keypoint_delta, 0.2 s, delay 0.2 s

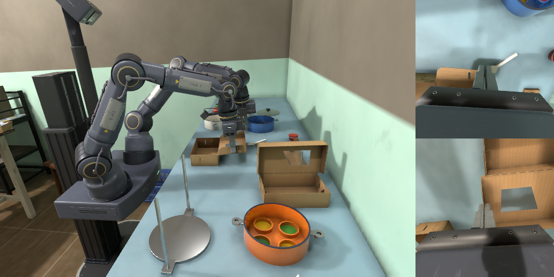R 72 379 813, 11 99 -1, 11 0 99, 1. L 146 375 1037, 11 99 13, 99 -10 -10, 3. Base. Camera 457, -2 38 93, 100 6 0

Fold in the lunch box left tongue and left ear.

R500500501502500505501500496 L494501498484501506494500491 B500500500
